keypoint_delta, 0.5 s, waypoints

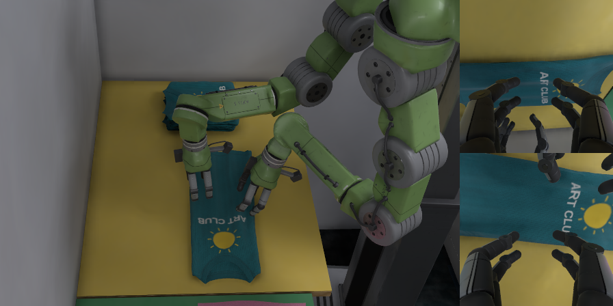R -4 1220 1120, 9 100 1, 19 -1 -98, 53, tips 18 -35 146, 18 35 146, -18 35 146, -18 -35 146. L 118 1218 1078, -33 94 -2, -5 -4 -100, 53, tips 19 35 146, 18 -34 146, -18 -35 146, -18 35 146. Base. Camera 1293, 4 70 71, 100 -6 0

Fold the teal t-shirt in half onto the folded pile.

R505540479508499506491501495t500500500i500499500m500499500r500501500 L495536528509504495491498504t500500500i500500500m500500500
